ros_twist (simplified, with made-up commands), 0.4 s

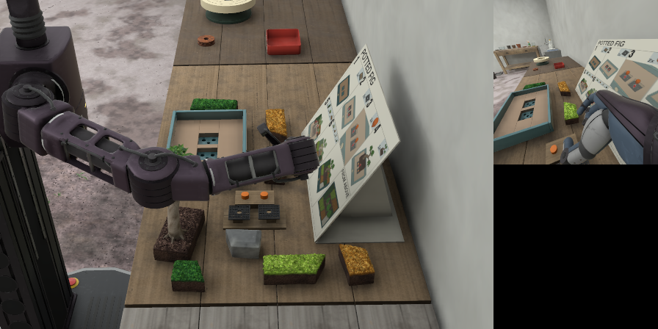R 539 -124 157, -57 41 -71, 61 79 -3, 26, tips 13 12 94, 13 66 94, 5 36 61, -8 34 54, -18 33 49. Base. Camera 495 -1222 957, 0 80 -59, 100 -1 -2

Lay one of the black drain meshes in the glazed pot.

twist: {linear: {x: 0.039, y: -0.017, z: -0.101}, angular: {x: -0.34, y: -0.75, z: 0.73}}
gripper: {position: 0.034}
thumb: {thumb_x: 0.000, thumb_y: 0.000, thumb_z: 0.000}
index: {index_x: 0.000, index_y: 0.000, index_z: 0.000}
middle: {middle_x: 0.000, middle_y: 0.000, middle_z: 0.000}
ring: {ring_x: 0.000, ring_y: 0.000, ring_z: 0.000}
little: {little_x: 0.000, little_y: 0.000, little_z: 0.002}
cmd_vel: {linear: {x: 0.000, y: 0.000}, angular: {z: 0.000}}
